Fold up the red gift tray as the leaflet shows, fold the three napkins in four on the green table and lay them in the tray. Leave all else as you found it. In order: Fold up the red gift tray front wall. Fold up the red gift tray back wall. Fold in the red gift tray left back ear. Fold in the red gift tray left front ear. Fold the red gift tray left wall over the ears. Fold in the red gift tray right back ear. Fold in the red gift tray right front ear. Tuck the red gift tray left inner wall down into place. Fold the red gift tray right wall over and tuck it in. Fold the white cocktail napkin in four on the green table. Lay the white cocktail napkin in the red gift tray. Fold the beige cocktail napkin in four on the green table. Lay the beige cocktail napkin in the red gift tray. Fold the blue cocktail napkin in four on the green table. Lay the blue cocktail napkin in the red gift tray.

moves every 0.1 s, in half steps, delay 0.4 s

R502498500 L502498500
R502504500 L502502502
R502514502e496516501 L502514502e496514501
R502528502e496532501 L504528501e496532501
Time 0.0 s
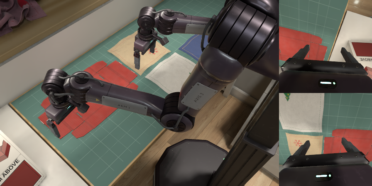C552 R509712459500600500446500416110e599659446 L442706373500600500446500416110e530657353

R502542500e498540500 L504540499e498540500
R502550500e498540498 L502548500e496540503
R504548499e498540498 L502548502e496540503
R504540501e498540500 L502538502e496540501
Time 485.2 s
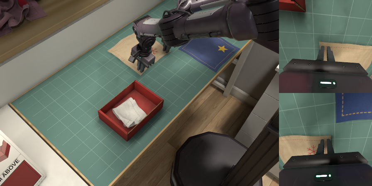C552 R539746510493599507573510433009e614644489 L505746474492599507427490568009e530632412

hold
hold
R506502494 L506500492
R510502490 L513502489
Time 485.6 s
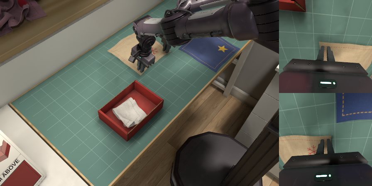C552 R539746510493599507573510433009e614644489 L505746474492599507427490568009e531631413

R517504486 L517502484
R524504481 L525502479
R530504478 L528504474
R533506477 L529504472
R533506477 L531506471
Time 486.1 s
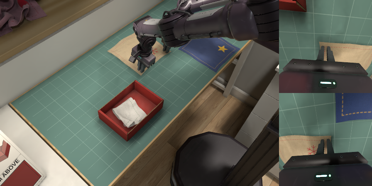C552 R539746509492599507573510433008e616645489 L506746474492599507427489568009e528632410

R533508477 L530508473
R533508477 L530508473
R533510477 L531508471
R534510475 L531510471
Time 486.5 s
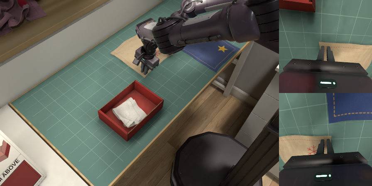C552 R543746506492599507573511433008e622647489 L510746470492599507427489568009e524633404

R535510473 L531510471
R536510476 L532510470
R536510476 L532510470
R536510476 L532510470
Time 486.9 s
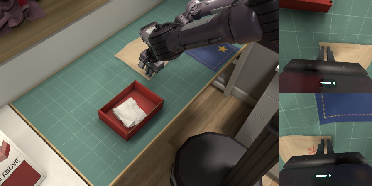C552 R549746501492599507573511433008e630650489 L516746465492599508427489568008e521634397

R535510473 L532510470
R537510474 L532512470
R534510475 L532510470
R534510475 L533510468
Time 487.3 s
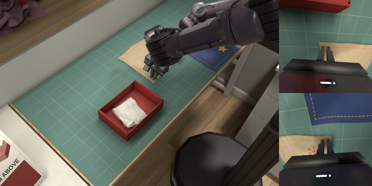C552 R554746497492599507573511433008e637652489 L522746461492599508427489567008e520635392

R536510476 L532510470498500499500
R536510476 L532512470
R536510476 L533512468
R535510473 L534510466
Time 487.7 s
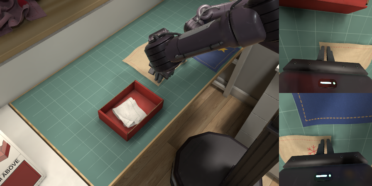C552 R560746492492599507573511433008e643653488 L528746457492599508427489567008e519636388

R535510473 L533510468
R537510474 L532510470
R536510476 L532510470
R533510477 L529510470
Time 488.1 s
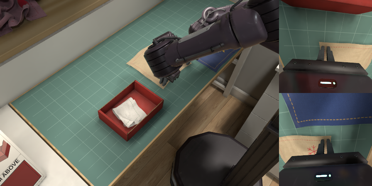C552 R564746488492599507573511433008e647653488 L532746453492599508427488567008e519637385

R530510478 L527510471
R526510482 L524510477
R524510485 L518510480
L513510484
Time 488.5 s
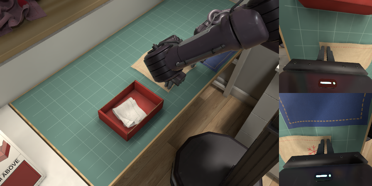C552 R571746483492599507573511433008e653653488 L539746448492599508427489567008e519638381

R513510493
hold
hold
R510498494 L506500489
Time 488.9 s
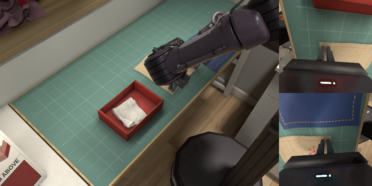C552 R574746481492599507573511433008e656653488 L542746445492599508427489567008e519638379

R509488496499498497508 L505488491496498498508
R500476504499498497500 L497476501497496496500
R493470512497498496517 L491470509496498495517
R483476523496498495500 L478476515494500494500
R473486533495500493517 L468486526494500494514
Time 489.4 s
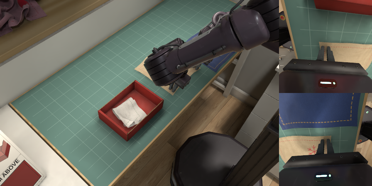C552 R575746480492599507573510433009e656653487 L542746444492599507427489568009e519638379

R465492540493500492500 L459492535495500493500
R458494545493500492503 L454494539495500493503
R459496542496500495500 L456496540496500495500
R463500535 L463500535496500498500
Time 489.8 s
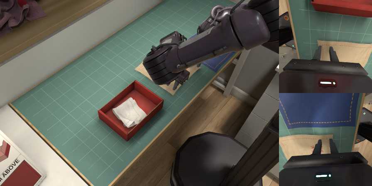C552 R573741483495600505575507434026e654654487 L540741446495600504426494567026e518637380

R471508530500500500500 L469508529
R475516525 L474516523
R486522513 L484522512
R496524503 L495524502
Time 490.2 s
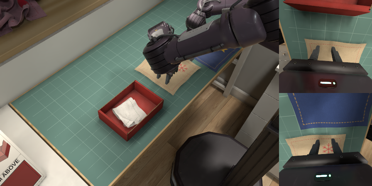C552 R563740494500600500575500434040e638653488 L529740456501600499425501567040e519635391

R500520500 L501520498
R501514498 L503514499
R503508499 L501508498
hold
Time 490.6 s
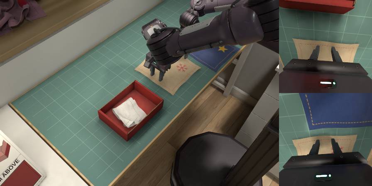C552 R558743498501600499575499434040e633651489 L524743460501600499425501567040e522635396

hold
hold
L500504496
R504504497 L500506496
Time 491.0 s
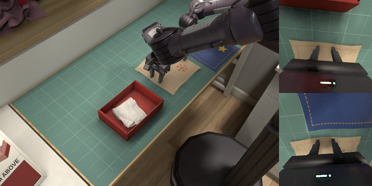C552 R558747499500600500575500434040e632651489 L524747460500600499425501567040e523636397

R504506497
L502506496
hold
R504504497499500497490 L500506496498500499490
hold
R504506497500500500500
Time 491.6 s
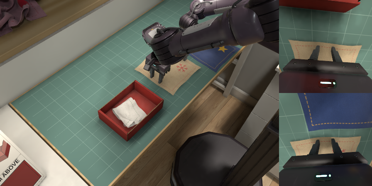C552 R558747499500600500575500434040e632651489 L524747460500600499425500567040e523636397

L502506496
hold
R503504499
R503504499498500499490 L503506495501500498490
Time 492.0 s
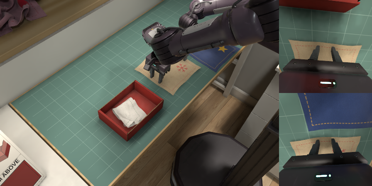C552 R558747499501600500575500434040e631651489 L524747460500600499425500567040e524636398

hold
L503506495498500499500
R506506497
R506506497500500500490 L503504495498500499490
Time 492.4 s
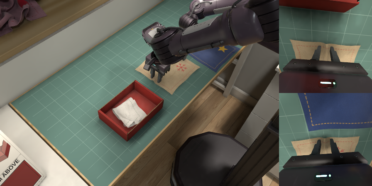C552 R558747499500600500575500434024e631651489 L524747460500600499425500567024e524636398

R505506496500500500490 L503504495500500500490
hold
L503506495
R504506497499500497494 L503506495499500497494
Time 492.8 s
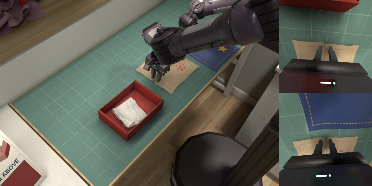C552 R558747499500600500575500434015e631651489 L524747460500600499425500567015e524636398

R504506497498500499494 L503506495499500497494
R504506497500500500494
hold
R505506496500500500495
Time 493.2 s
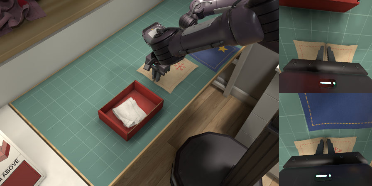C552 R558747499500600500575500434012e632651489 L524747460500600500425500567006e523636397

R506504497
hold
hold
R505506496
